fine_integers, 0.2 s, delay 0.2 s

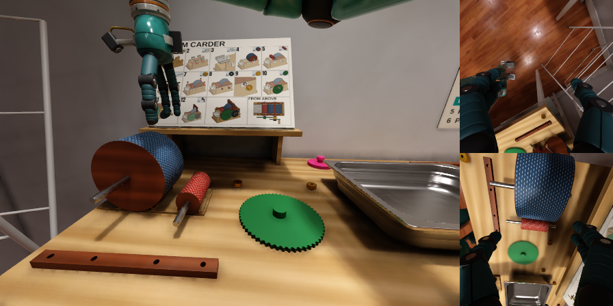R 496 -214 1064, 1 -2 -100, 76 -65 2, 116, tips 0 -67 145, 12 65 147, -12 66 147. L 381 328 1062, 3 7 -100, 100 3 3, 114, tips 0 66 146, 12 -65 146, -12 -65 146. Base. Head -46 17. Camera 173 -67 1082, 67 -69 -30, -72 -70 0
49575,-21395,106407,28322,13115,-47,11574,0,-6712,14513,1152,6545,14667,-1151,6601,14661,38057,32776,106221,-21599,-22345,-1130,11366,0,6603,14562,1152,-6482,14646,-1151,-6464,14645,0,0,0,-8005,3002

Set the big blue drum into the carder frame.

53941,-17034,106353,29505,10508,189,11597,0,-6707,14516,1151,6627,14653,-1152,6681,14644,38029,32767,106231,-21605,-22351,-1120,11378,0,6566,14520,1151,-6545,14633,-1152,-6516,14615,-10,-4,-1,-8001,3002
